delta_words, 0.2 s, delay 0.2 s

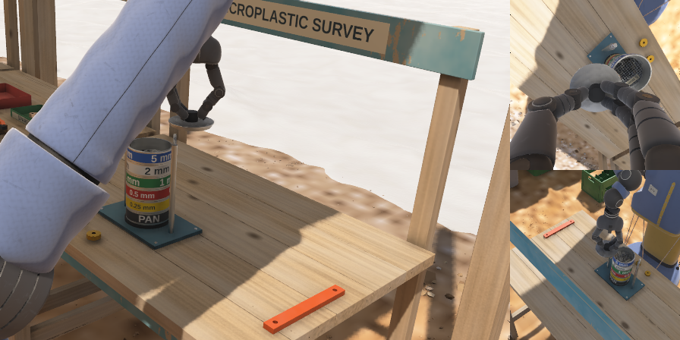R -109 369 1311, 0 100 0, -100 0 -1, 19, tips 0 -21 176, 15 19 178, -15 21 178. Base. Camera 652, 3 36 93, 100 -9 0

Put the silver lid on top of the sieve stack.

R left 64 near 15 tipaway 0 close 15t500511496i500493498m500490497 B500500500
